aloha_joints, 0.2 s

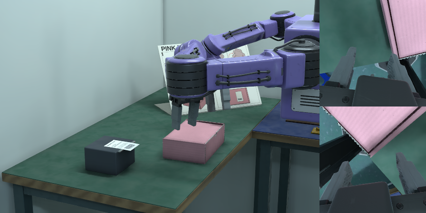R joints 93 58 78 117 -47 -90 28, 396 -154 120, -23 25 -94, 77 -54 -33, 76. L joints 89 46 88 122 -65 -104 83, 420 115 141, 9 -1 -100, -44 -90 -3, 56. Torso joints 803. Base. Camera -121 1537 632, 38 -88 -28, -92 -40 -1
[1.552, 0.807, 1.530, 2.134, -1.128, -1.814, 1.446, 0.59, 1.628, 1.004, 1.356, 2.044, -0.818, -1.569, 0.484, 0.81, 0.803, 0.000, 0.000, 0.000]

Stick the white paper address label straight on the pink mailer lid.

[1.550, 0.806, 1.528, 2.159, -1.198, -1.902, 1.341, 0.59, 1.614, 1.137, 1.343, 2.012, -0.728, -1.566, 0.490, 0.81, 0.805, 0.000, 0.000, 0.000]
